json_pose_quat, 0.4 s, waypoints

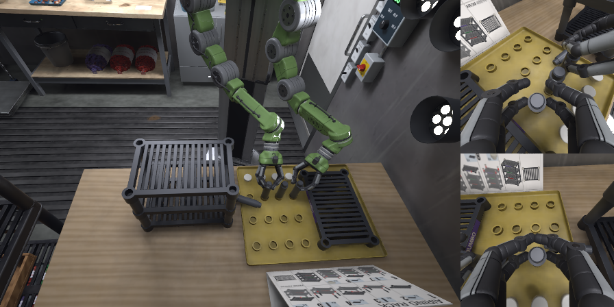R 538 258 121, 68 21 -71, 30 -96 0, 0, tips 18 -9 142, 18 2 139, -18 21 146, -18 -21 146. L 493 376 121, 60 -38 -70, -54 -84 0, 23, tips 18 20 147, 18 -19 147, -18 -22 147, -18 22 147. Base. Camera 1058 175 947, -61 -11 -79, -26 96 7
{"right": {"position": [0.538, 0.258, 0.121], "rotation": [0.056, -0.913, -0.139, -0.379], "gripper": 0.000, "thumb": [0.018, -0.009, 0.142], "index": [0.018, 0.002, 0.139], "middle": [-0.018, 0.021, 0.146], "ring": [-0.018, -0.021, 0.146]}, "left": {"position": [0.493, 0.376, 0.121], "rotation": [0.108, 0.886, -0.261, 0.369], "gripper": 0.023, "thumb": [0.018, 0.020, 0.147], "index": [0.018, -0.019, 0.147], "middle": [-0.018, -0.022, 0.147], "ring": [-0.018, 0.022, 0.147]}, "base": [0.000, 0.000, 0.000]}

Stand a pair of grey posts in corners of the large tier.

{"right": {"gripper": 0.023, "thumb": [0.018, -0.020, 0.147], "index": [0.018, 0.020, 0.147], "middle": [-0.018, 0.020, 0.147], "ring": [-0.018, -0.019, 0.147]}, "left": {"position": [0.492, 0.376, 0.121], "gripper": 0.024, "thumb": [0.019, 0.020, 0.147], "index": [0.018, -0.020, 0.147], "middle": [-0.018, -0.017, 0.146], "ring": [-0.018, 0.016, 0.145]}}
